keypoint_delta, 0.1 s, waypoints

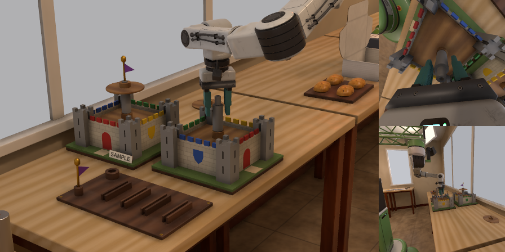R 68 599 1699, 0 100 0, -99 0 -14, 46. Base. Camera 771, -1 35 93, 100 2 0

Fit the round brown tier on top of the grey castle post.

R501436503514500504482499498 B500500500
